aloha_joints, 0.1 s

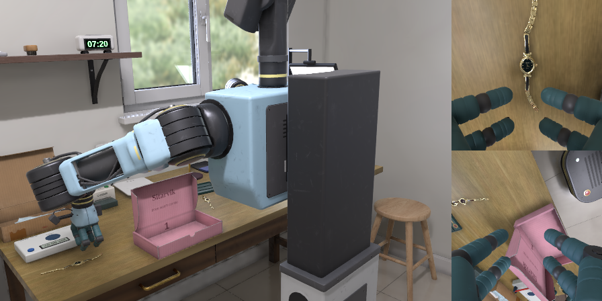R joints 70 61 -62 126 -97 92 91, 423 -181 241, 17 14 -97, -86 50 -8, 39, tips 19 -28 131, 19 27 131, -19 28 131, -19 -28 131. L joints 62 45 -79 80 -108 78 27, 522 263 40, 0 0 -100, 99 -13 0, 25, tips 19 21 109, 19 -21 109, -19 -21 109, -19 21 109. Torso joints 689. Base. Camera -535 673 584, 72 -65 -25, -67 -74 -3
[1.082, 0.785, -1.371, 1.394, -1.884, 1.360, 0.476, 0.23, 0.019, 0.021, 0.109, 0.019, -0.021, 0.109, -0.019, -0.021, 0.109, -0.019, 0.021, 0.109, 1.222, 1.057, -1.091, 2.197, -1.697, 1.600, 1.595, 0.35, 0.019, -0.028, 0.131, 0.019, 0.027, 0.131, -0.019, 0.028, 0.131, -0.019, -0.028, 0.131, 0.689, 0.000, 0.000, 0.000]

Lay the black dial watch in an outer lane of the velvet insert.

[1.076, 0.774, -1.374, 1.389, -1.890, 1.353, 0.488, 0.24, 0.019, 0.023, 0.109, 0.019, -0.023, 0.109, -0.019, -0.023, 0.109, -0.019, 0.023, 0.109, 1.222, 1.056, -1.091, 2.197, -1.697, 1.600, 1.595, 0.36, 0.019, -0.028, 0.131, 0.019, 0.028, 0.131, -0.019, 0.028, 0.131, -0.019, -0.028, 0.131, 0.689, 0.000, 0.000, 0.000]
